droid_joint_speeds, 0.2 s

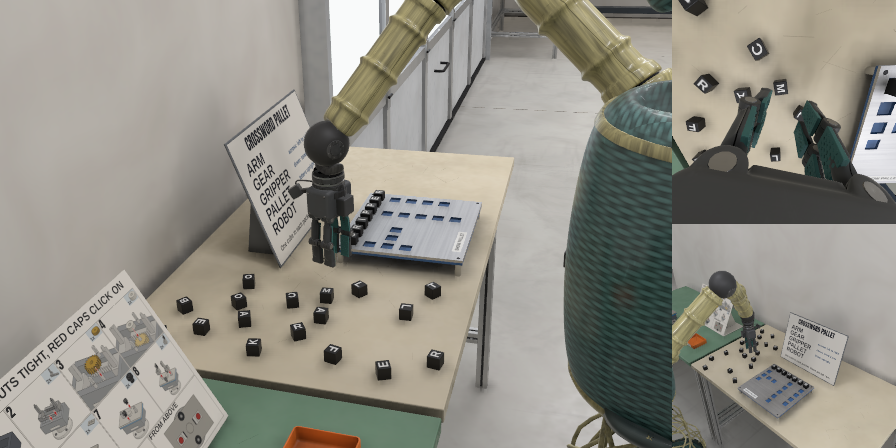R joints 135 8 34 109 -44 -43 61, 672 2 117, 0 0 -100, -9 -100 0, 42. Torso joints 633. Base. Camera -72 1139 833, 49 -76 -43, -85 -52 -4

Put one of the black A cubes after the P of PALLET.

[-0.22, -0.27, 0.24, -0.08, -0.22, 0.03, -0.28, 0.62, -0.002, 0.000, 0.000, 0.00]
